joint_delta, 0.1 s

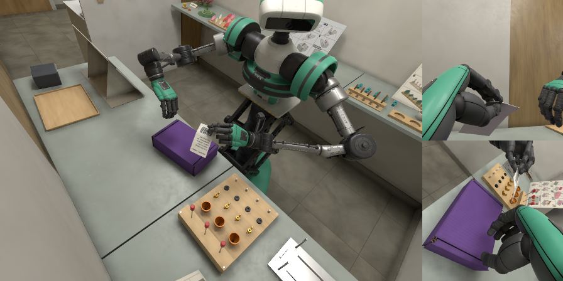R joints 66 36 -41 88 92 -89 -60, 534 -117 981, 14 6 -99, -14 99 4, 30, tips 15 25 125, 21 69 125, 4 69 125, -12 70 122, -27 72 109. L joints 23 67 -44 128 93 29 -5, 486 99 1028, 57 -79 -24, -57 -17 -80, 0, tips 14 -39 123, 24 -50 125, 6 -52 125, -10 -42 57, -22 -42 52. Torso joints 239. Base. Camera 896 490 1574, -50 -47 -73, -76 65 11

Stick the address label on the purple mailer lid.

R568419466362492453470501t500499500i500500500m500500500l500500500 L558379452430422432574500t501494498i499502499m500504498r500500500l500500500 B500500500
